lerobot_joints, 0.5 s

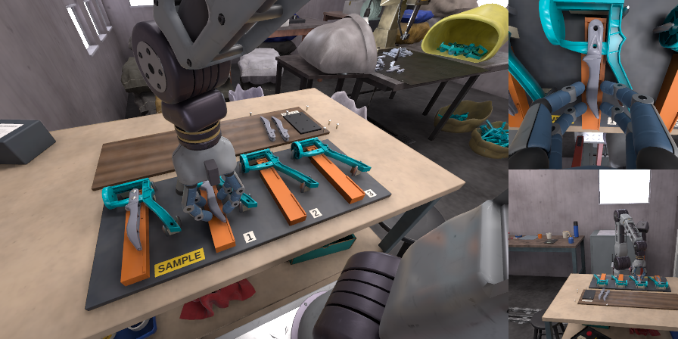R joints -28 -9 136 0 53 114, 584 140 46, 1 0 -100, 7 -100 0, 22, tips 18 -20 146, 18 18 147, -18 18 146, -18 -18 147. Torso joints 221. Base. Head -22 42. Camera 327 159 359, 69 -27 -68, -37 -93 0
{"j1.pos": -28.1, "j2.pos": -9.3, "j3.pos": 135.6, "j4.pos": -0.2, "j5.pos": 53.4, "j6.pos": 114.4, "grip.pos": 17, "thumb_x.pos": 18.2, "thumb_y.pos": -19.6, "thumb_z.pos": 146.3, "index_x.pos": 18.4, "index_y.pos": 18.4, "index_z.pos": 146.6, "middle_x.pos": -18.4, "middle_y.pos": 18.0, "middle_z.pos": 146.2, "ring_x.pos": -18.4, "ring_y.pos": -18.2, "ring_z.pos": 146.7, "t1.pos": 221.0, "forward.pos": 0.0, "left.pos": 0.0, "turn_left.pos": 0.0, "pan.pos": -21.6, "tilt.pos": 42.5}

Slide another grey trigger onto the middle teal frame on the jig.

{"j1.pos": -26.4, "j2.pos": -10.6, "j3.pos": 132.7, "j4.pos": -0.2, "j5.pos": 57.5, "j6.pos": 112.7, "grip.pos": 18, "thumb_x.pos": 18.2, "thumb_y.pos": -19.5, "thumb_z.pos": 146.3, "index_x.pos": 18.4, "index_y.pos": 19.0, "index_z.pos": 146.5, "middle_x.pos": -18.4, "middle_y.pos": 18.8, "middle_z.pos": 146.2, "ring_x.pos": -18.4, "ring_y.pos": -19.5, "ring_z.pos": 146.7, "t1.pos": 221.0, "forward.pos": 0.0, "left.pos": -0.3, "turn_left.pos": 0.0, "pan.pos": -21.6, "tilt.pos": 42.5}
